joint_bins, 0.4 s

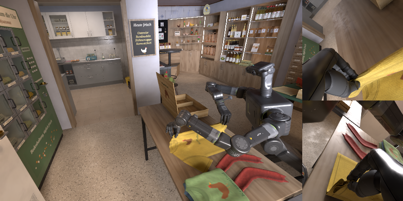R joints 102 29 -82 123 111 -54 -22, 290 53 903, -6 12 -99, -38 91 13, 0, tips 9 36 124, 17 49 125, 3 53 126, -13 48 122, -28 49 109. L joints 89 38 -53 64 85 -81 -35, 658 263 903, 3 6 -100, -59 81 3, 0, tips 14 -34 125, 19 -49 125, 4 -48 125, -12 -46 121, -28 -88 110. Torso joints 170. Base. Camera 596 1067 1543, 24 -88 -42, -97 -24 -6

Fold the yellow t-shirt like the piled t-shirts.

116 141 126 128 128 125 108 0 128 128 128 128 128 128 128 128 128 128 128 128 128 128 128 128 113 123 111 123 130 125 0 128 128 128 128 128 128 128 128 128 128 128 128 128 128 128 128 128 128 128
